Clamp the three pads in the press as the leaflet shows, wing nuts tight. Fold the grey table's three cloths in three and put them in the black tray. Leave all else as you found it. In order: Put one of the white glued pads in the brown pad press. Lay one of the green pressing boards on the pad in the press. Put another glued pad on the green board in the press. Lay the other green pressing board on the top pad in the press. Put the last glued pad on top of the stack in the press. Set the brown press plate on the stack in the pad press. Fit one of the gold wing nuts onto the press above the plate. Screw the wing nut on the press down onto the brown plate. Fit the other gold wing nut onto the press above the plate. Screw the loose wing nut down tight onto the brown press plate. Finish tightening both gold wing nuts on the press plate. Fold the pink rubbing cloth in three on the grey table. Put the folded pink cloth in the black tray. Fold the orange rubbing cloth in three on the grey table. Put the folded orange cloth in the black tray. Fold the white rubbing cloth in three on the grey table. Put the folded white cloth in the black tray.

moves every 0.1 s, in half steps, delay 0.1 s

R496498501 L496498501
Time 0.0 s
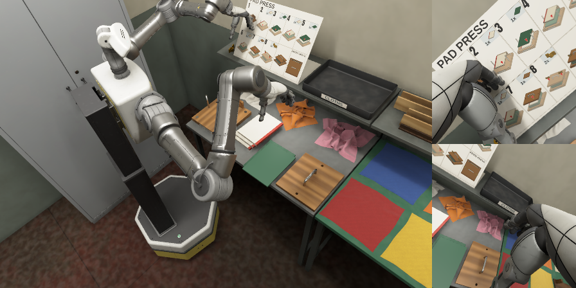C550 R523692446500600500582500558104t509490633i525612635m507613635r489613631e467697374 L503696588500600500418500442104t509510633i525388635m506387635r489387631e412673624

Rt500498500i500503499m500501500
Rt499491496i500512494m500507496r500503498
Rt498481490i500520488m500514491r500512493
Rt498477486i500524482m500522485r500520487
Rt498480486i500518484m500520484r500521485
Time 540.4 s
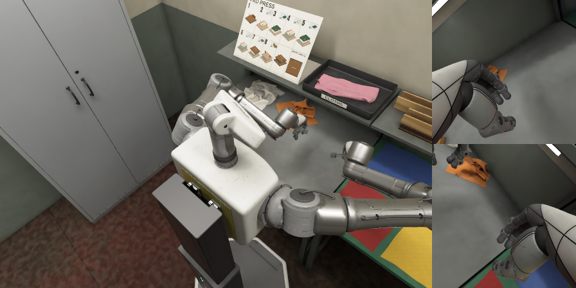C550 R604783444501600501529499596031t515527634i526574635m507574635r489544571e624702341 L562785491500600500442500419031t515473634i526426635m507426635r489457571e470721514

R508538503498496500500 L507536507500496500500
R504520501500498500500 L504520503
L498506502500498500500
hold
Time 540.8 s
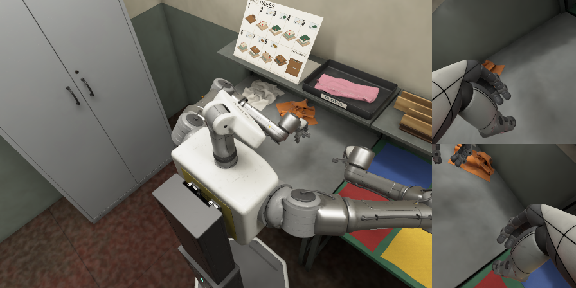C550 R606789445501600500527500596031t515527634i526574635m507574635r489544571e624705341 L564792493499600500444499417031t515473634i526426635m507426635r489457571e471724513

hold
R498498500
hold
R500498502 L500498500
R499498504 L500500502
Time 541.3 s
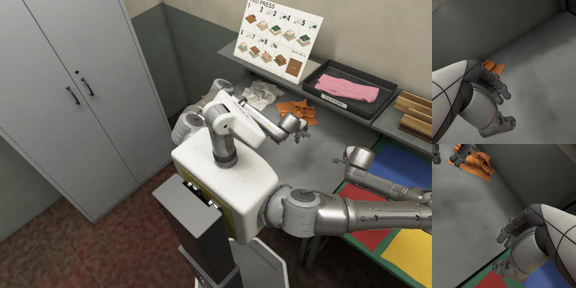C550 R606789445501600500527500596031t515527634i526574635m507574635r489544571e623705341 L563792493499600500444499417031t515473634i526426635m507426635r489457571e472724513

hold
hold
hold
B498503500
B493513500
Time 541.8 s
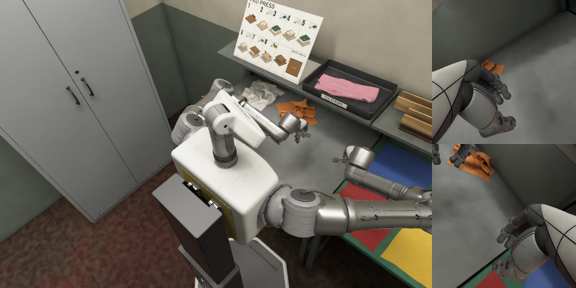C550 R606789445501600500527500596031t515527634i526574635m507574635r489544571e623705342 L563792493499600500444499417031t515473634i526426635m507426635r489457571e471724513

R496498499 B485527500
L491496503 B478540500
B474547500
B472550499
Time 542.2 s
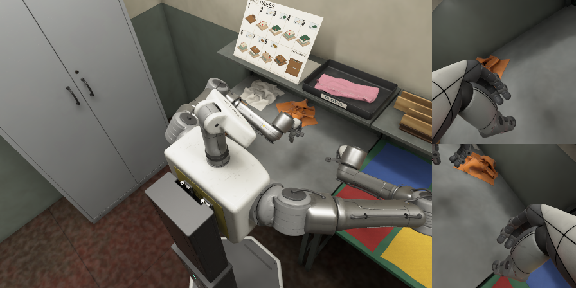C550 R593789449500600500527500596031t515527634i526574635m507574635r489544571e607705347 L550792497499600500444499417031t515473634i526426635m507426635r489457571e455724518

R500500498 B473548499
B477542500
B484530500
L505500497500500500500 B491516500
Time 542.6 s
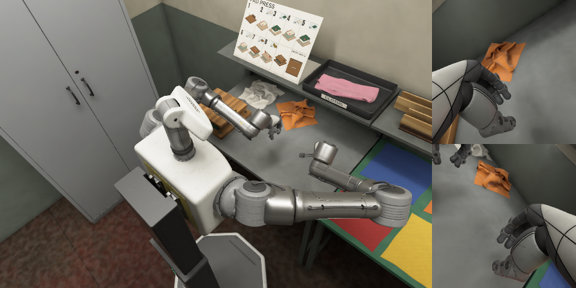C550 R572789455501600500527500596031t515527634i526574635m507574635r489544571e588705352 L529792503500600500444499417031t515473634i526426635m507426635r489457571e437724524

hold
hold
hold
hold
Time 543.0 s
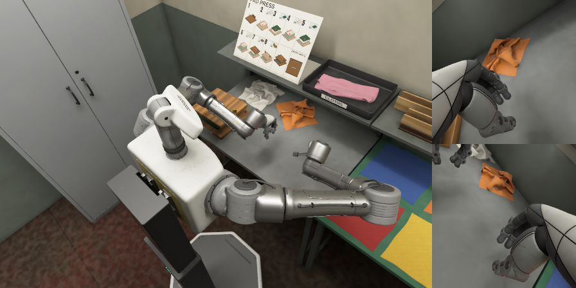C550 R571790456500600500527500596031t515527634i526574635m507574635r489544571e587705352 L528792504499600500444499417031t515473634i526426635m507426635r489457571e436724524

hold
hold
hold
hold
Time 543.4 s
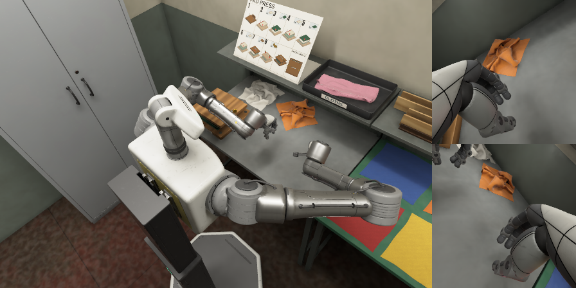C550 R570789456501600500527500596031t515527634i526574635m507574635r489544571e587705352 L527792504500600499444499417031t515473634i526426635m507426635r489457571e435724524

hold
hold
L509504510500496500500
L521512520500490500500
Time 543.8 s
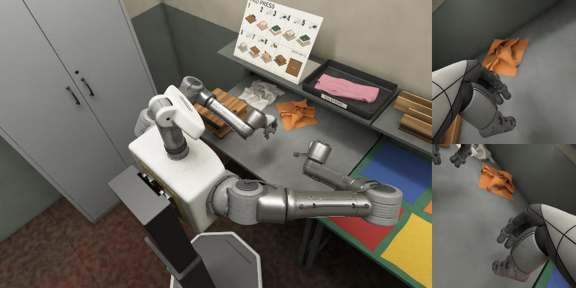C550 R570789456501600500527500596031t515527634i526574635m507574635r489544571e587705352 L528792504500600500444499417031t515473634i526426635m507426635r489457571e436724524

L532518530500486500500
L537522535500484500500
L542524538500482498500e542512479
L544524540502480498500
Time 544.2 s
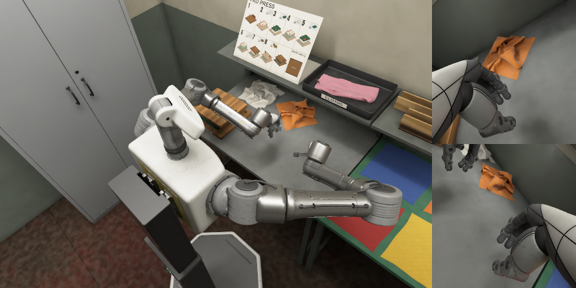C550 R570789456501600500527500596031t515527634i526574635m507574635r489544571e587705352 L535797510499600499453498412031t515473634i526426635m507426635r489457571e443727520

L546524542502480498500
L545526544502480498500
L543524546502480498500
L538522549502482498500e548508470
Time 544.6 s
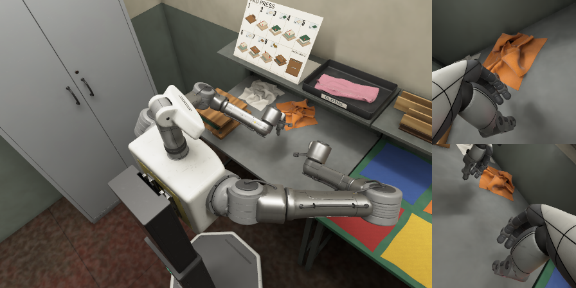C550 R570789456501600500527500596031t515527634i526574635m507574635r489544571e587705352 L543802518499600499465499406031t515473634i526426635m507426635r489457571e450729516

L530518548500486498500e543504475
L525516545500488498500e535504475
L520514540502490498500
L518512536502490498500
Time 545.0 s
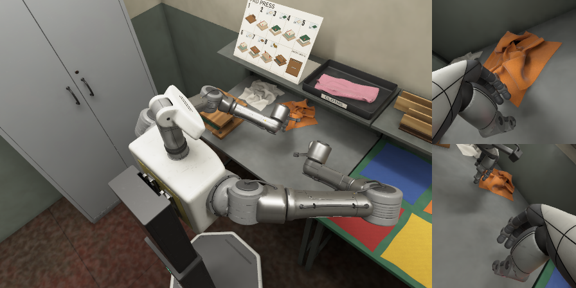C550 R570789456501600500527500596031t515527634i526574635m507574635r489544571e587705352 L551807529499600499476498403031t515473634i526426635m507426635r489457571e459731510

L513514529502492498500
L510514522
L506514513502498498500
L501512508
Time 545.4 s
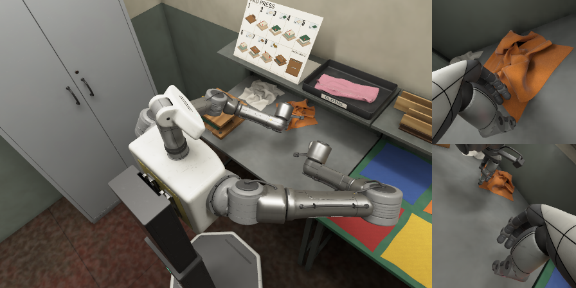C550 R570789456501600500527500596031t515527634i526574635m507574635r489544571e587705352 L554811535499600499481499402031t515473634i526426635m507426635r489457571e464733506

L497512504
L496510501
L496508499
L498506498
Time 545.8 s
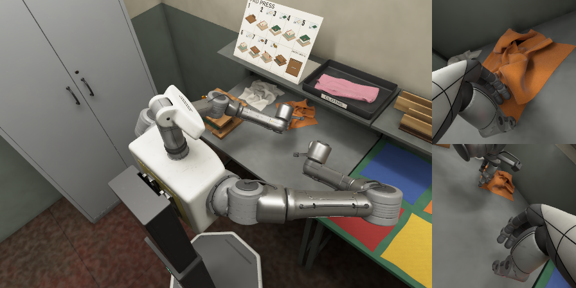C550 R570789456501600500527500596031t515527634i526574635m507574635r489544571e587705352 L555813536499600500481500402031t515473634i526426635m507426635r489457571e464734504

hold
L496504497
Lm500499500
hold
Lt500498500m500501500
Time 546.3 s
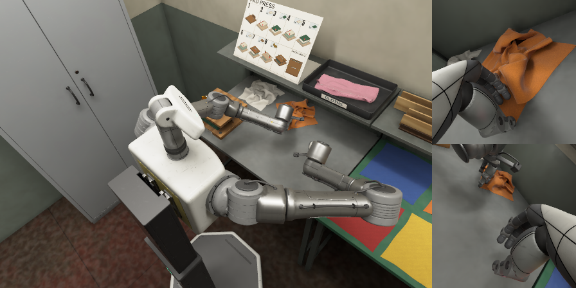C550 R570789456501600500527500596031t515527634i526574635m507574635r489544571e587705352 L555813535500600500481500402030t515473634i525426635m507426635r489457571e464734504

L496506499t501495500i500504500m500504500
hold
L496506497i500504500m500504500
Lt501496500i500504500m500504500
Li500504500m500504500
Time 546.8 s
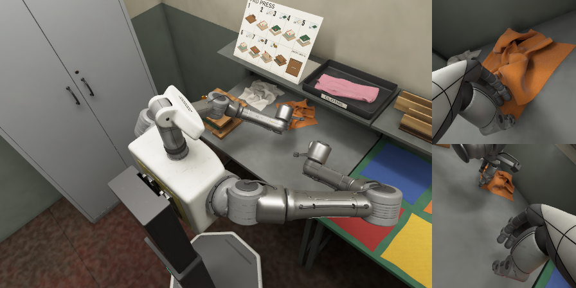C550 R570789456501600500527500596031t515527634i526574635m507574635r489544571e587705352 L555813535500600500481500402021t515468634i525431635m507431635r489457571e464734504

Lt501496500i500504500m500504500
Lt501496500i500504500m500504500
Li500504500m500504500
Lt501496500i500504500m500504500
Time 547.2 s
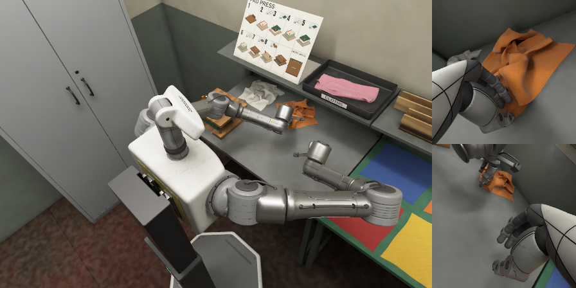C550 R570789456501600500527500596031t515527634i526574635m507574635r489544571e587705352 L555813535500600500481500402012t516465634i525436635m507436635r489457571e464734504

Lt501496500i500504500m500504500
Lt501496500i500504500m500504500
Lt501496500i500504500m500504500
Lt501496500i500504500m500504500
